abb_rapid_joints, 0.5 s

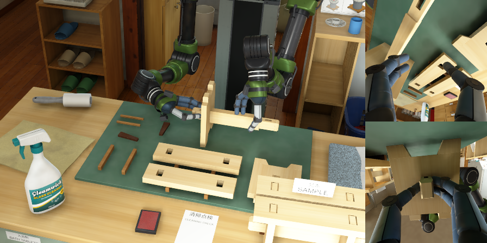R joints 13 -4 112 71 -67 -164, 494 -80 98, -1 98 -21, -100 -1 0, 15, tips 0 -15 145, 12 18 147, -12 17 147. L joints -16 27 115 -21 -112 -141, 566 90 154, -1 -19 -98, 84 53 -11, 68, tips 0 43 146, 12 -42 147, -12 -42 146. Torso joints 559. Base. Camera 1877 193 1058, -79 -19 -58, -24 97 2
T_ROB_R: MoveAbsJ [12.8,-3.6,111.8,71.5,-67.4,-163.6], vmax, fine, tool0;
T_ROB_R: g_MoveTo 15.5;
T_ROB_R: Set_thumb [0.0,-15.2,144.6];
T_ROB_R: Set_index [11.5,17.5,146.6];
T_ROB_R: Set_middle [-11.5,17.3,146.7];
T_ROB_L: MoveAbsJ [-16.4,27.2,115.0,-21.4,-111.7,-140.8], vmax, fine, tool0;
T_ROB_L: g_MoveTo 68.2;
T_ROB_L: Set_thumb [0.0,43.4,145.5];
T_ROB_L: Set_index [11.5,-41.9,146.6];
T_ROB_L: Set_middle [-11.5,-42.0,146.4];
Set_torso [558.6];
Set_base [0.0,0.0,0.0];

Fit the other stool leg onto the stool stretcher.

T_ROB_R: MoveAbsJ [12.8,-3.6,111.7,71.4,-67.4,-163.7], vmax, fine, tool0;
T_ROB_R: g_MoveTo 0.6;
T_ROB_R: Set_thumb [0.0,11.0,130.2];
T_ROB_R: Set_index [11.5,-5.1,137.0];
T_ROB_R: Set_middle [-11.5,-5.8,136.8];
T_ROB_L: MoveAbsJ [-13.2,44.4,72.1,-41.8,-113.2,-112.5], vmax, fine, tool0;
T_ROB_L: g_MoveTo 69.1;
T_ROB_L: Set_thumb [0.0,43.5,145.5];
T_ROB_L: Set_index [11.5,-42.7,146.5];
T_ROB_L: Set_middle [-11.5,-42.3,146.4];
Set_base [0.0,0.1,0.0];
